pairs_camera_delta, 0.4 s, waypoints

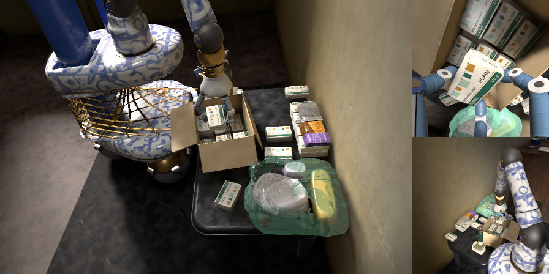R 44 -67 941, 15 75 64, 99 -16 -3, 63, tips 0 -45 147, 31 19 146, -31 19 146. Base. Camera 777, -13 -69 -71

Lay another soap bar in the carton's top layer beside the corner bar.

position x=+8 y=+56 z=+43 rotation rx=-4.5 ry=+0.5 rz=-0.4 grip=-15 thumb thumb_x=+0 thumb_y=+15 thumb_z=-3 index index_x=-2 index_y=-10 index_z=-2 middle middle_x=+2 middle_y=-10 middle_z=-2 | base forward=+0 left=+0 turn_left=+0.0
